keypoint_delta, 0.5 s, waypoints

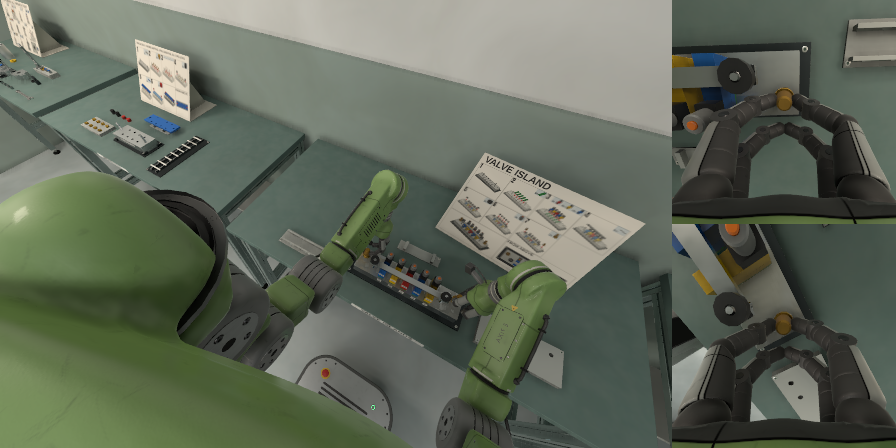R 370 718 219, -9 98 15, 85 0 52, 13, tips 18 -15 147, 18 14 147, -18 6 144, -18 -6 144. L 113 719 405, -10 98 -14, -83 0 56, 13, tips 19 14 147, 18 -15 147, -18 -5 144, -18 7 144. Base. Camera 784, 0 82 57, 100 0 0

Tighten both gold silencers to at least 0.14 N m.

R511500526515502447477501494t500495500i500505500m500505500r500495500 L470500495516503483541504544t500505500i500496500m500495500r500505500
